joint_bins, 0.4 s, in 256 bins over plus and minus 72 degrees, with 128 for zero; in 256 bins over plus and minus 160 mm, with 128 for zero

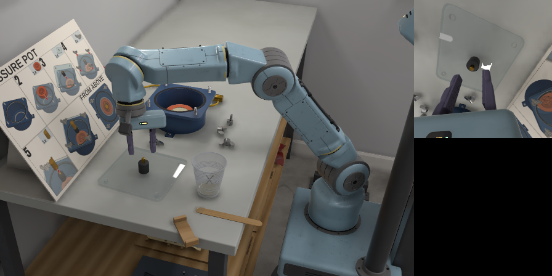R joints -35 33 -14 61 -15 107 48, 553 300 69, -10 18 -98, 87 49 1, 40. Torso joints 255. Camera 132 1173 732, 22 -81 -55, -96 -29 3

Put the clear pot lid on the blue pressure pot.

127 126 128 136 132 120 130 141 128
